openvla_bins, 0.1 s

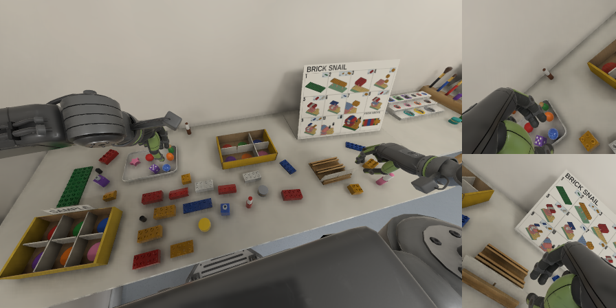R 447 38 515, -7 40 91, -24 -89 38, 18, tips 15 30 124, 24 64 125, 7 64 125, -10 40 66, -22 39 59. L -199 -8 445, 0 63 78, 15 77 -62, 31, tips 15 -24 125, 24 -70 125, 6 -70 126, -10 -40 66, -21 -39 59. Base. Head -15 51. Camera 517, 0 -63 -78

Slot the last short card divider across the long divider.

123 130 134 128 128 128 48 128 128 128 128 128 128 128 128 128 128 128 128 128 128 128 128 128 128 128 128 128 82 128 128 128 128 128 128 128 128 128 128 128 128 128 128 128 128 128 128 128 128
